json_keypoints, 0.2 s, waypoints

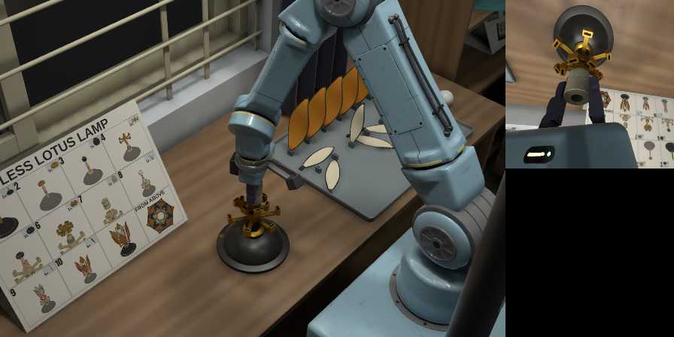R 455 60 172, 0 0 -100, -41 91 0, 32. Base. Camera -205 781 1139, 50 -54 -67, -73 -69 2
{"arm": {"points": [454.2, 59.2, 291.7, 465.3, 36.0, 171.7, 443.7, 83.3, 171.8]}, "base": [0.0, 0.0, 0.000]}

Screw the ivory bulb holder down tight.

{"arm": {"points": [461.7, 59.6, 290.7, 461.2, 50.8, 170.6, 462.1, 70.7, 170.8]}, "base": [0.0, -0.1, 0.000]}
